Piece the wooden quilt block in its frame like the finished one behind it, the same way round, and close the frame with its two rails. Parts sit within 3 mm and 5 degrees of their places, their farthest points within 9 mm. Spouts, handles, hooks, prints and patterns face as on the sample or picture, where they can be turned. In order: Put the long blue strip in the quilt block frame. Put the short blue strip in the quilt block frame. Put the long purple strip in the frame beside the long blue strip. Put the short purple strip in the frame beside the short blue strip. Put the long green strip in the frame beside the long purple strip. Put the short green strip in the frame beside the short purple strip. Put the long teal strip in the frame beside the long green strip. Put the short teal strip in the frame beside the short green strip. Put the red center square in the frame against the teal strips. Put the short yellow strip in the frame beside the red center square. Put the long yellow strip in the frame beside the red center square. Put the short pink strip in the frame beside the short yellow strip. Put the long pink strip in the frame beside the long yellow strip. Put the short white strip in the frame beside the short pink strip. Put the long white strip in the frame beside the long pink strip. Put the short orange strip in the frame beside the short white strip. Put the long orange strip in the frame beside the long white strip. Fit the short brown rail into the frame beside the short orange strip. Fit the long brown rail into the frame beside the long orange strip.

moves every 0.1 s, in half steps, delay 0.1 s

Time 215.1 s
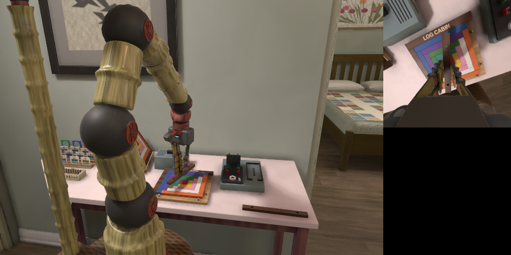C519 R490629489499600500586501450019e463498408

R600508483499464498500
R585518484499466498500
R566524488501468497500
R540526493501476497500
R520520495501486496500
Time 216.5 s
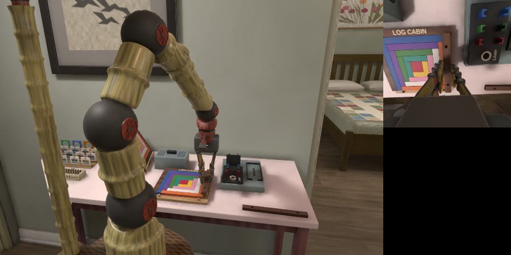C519 R513636485500600500598500481019e471501415

R508504491
R505504496
R504502499
R502504499
R499502498
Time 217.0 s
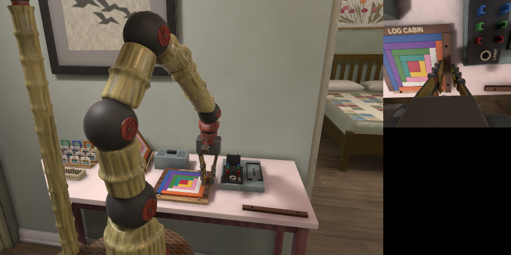C519 R514638484500600500598500481019e472501416

R499502498
R499502498
R499506498
hold
hold
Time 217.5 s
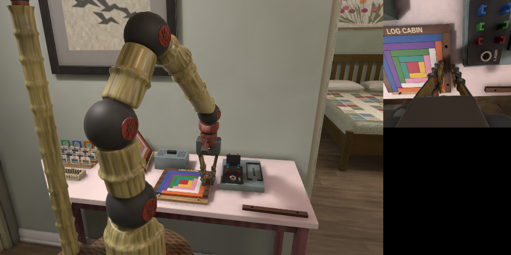C519 R514639484500600501598500481019e473501416

hold
R499502498498500501510
R499500498498500501506
R499492498
R503484497
R517482494
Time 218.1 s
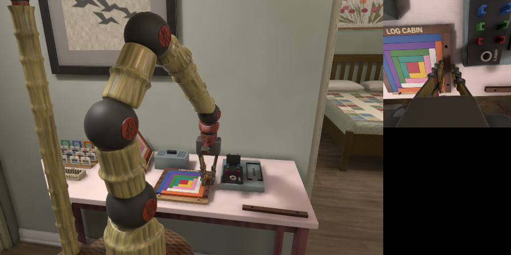C519 R514638484500600500598500481019e473501416

R532488493
R525504494
R511512496
R499516496
R498520494
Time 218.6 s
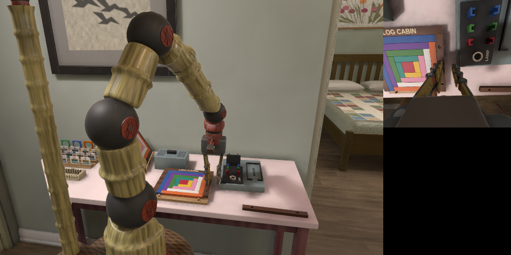C519 R519637484499600501598501481025e474501417

hold
R501514496
hold
hold
R498512494
R498516494
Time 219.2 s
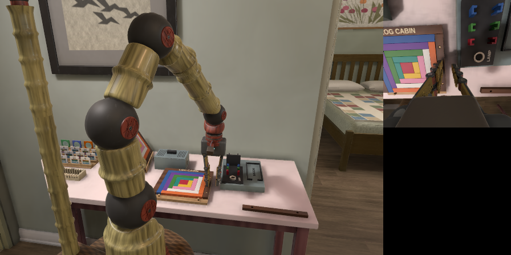C519 R519639484499600501598501481025e475502418

hold
hold
R501498496
R502480495
R508462493
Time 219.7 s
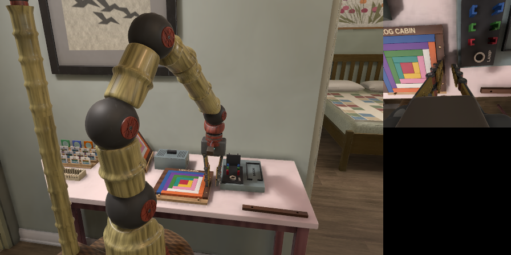C519 R519639484499600500598501481025e475502418

R514454487501496497507
R526466478500484500500
R536478471500472500500
R542486469500466500500
R544490468500462500500
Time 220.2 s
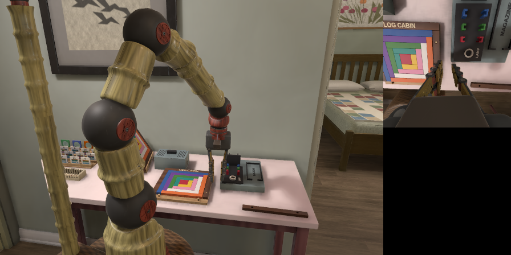C519 R524631480499600500600501492026e473500413

R544494468499462498500
R543496466499462498500
R542496467499462498500
R543496466500462500500
R544496468500462500500
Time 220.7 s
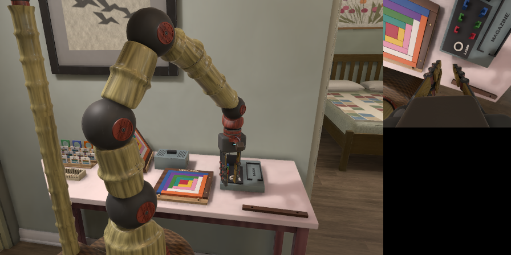C519 R535630471500600500597500526032e476500411

R544498468499462498500
R543498466499462498500
R542498467499462498500
R542496469500462500500
R542496469500462500500
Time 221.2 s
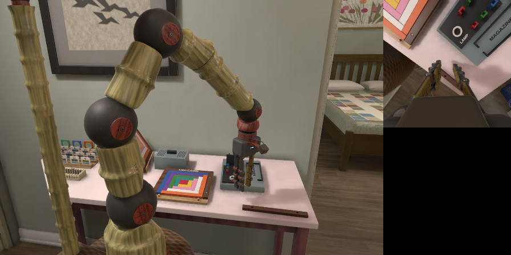C519 R547630463499600500582500557032e480500411

R544498468499462498500
R542500467499462498500
R542500467499462498500
R542500469499462498500
R542504469500462500500
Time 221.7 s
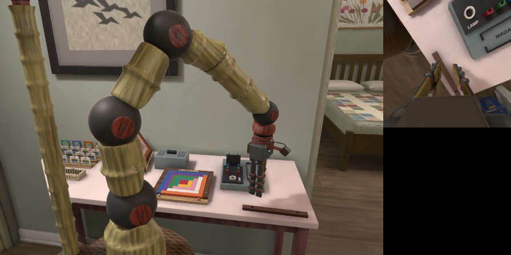C519 R558630455499600500558500582032e485501410

R540508469500462500500
R540514469501464497500
R533520472499468498500
R521522480499478498500
R511518490499488498500
